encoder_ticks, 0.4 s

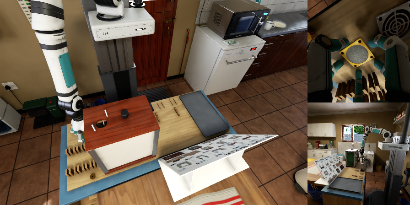R joints 33 66 100 1 14 -44, 458 -262 29, 0 0 -100, 99 17 0, 75, tips 0 -45 147, 43 -14 146, 27 37 146, -27 37 146, -43 -14 146. Torso joints 987. Base. Camera 940 -98 757, -60 25 -76, 35 94 4
2429,2797,3186,2054,2210,1549,75,0,-45,147,43,-14,146,27,37,146,-27,37,146,-43,-14,146,987,0,0,2048

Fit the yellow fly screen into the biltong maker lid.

2429,2802,3183,2054,2207,1550,67,0,-40,147,38,-12,146,24,33,146,-24,33,146,-39,-13,146,987,0,0,2048
